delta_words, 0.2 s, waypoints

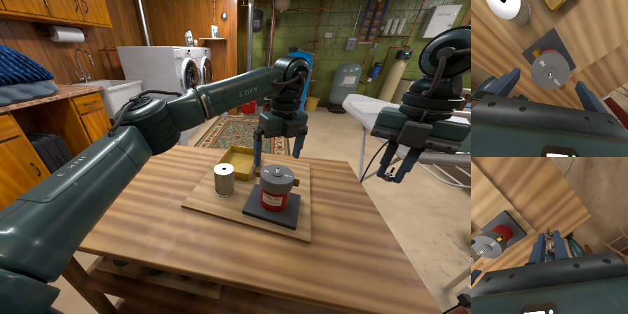R 311 212 291, 0 100 -1, 74 0 -68, 17. L 114 250 418, -1 100 1, 94 1 33, 110. Base. Camera 445, 0 51 86, 100 0 0

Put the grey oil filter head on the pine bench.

R right 0 close 17 L right 2 down 5 near 1 tipaway 0 B500500500
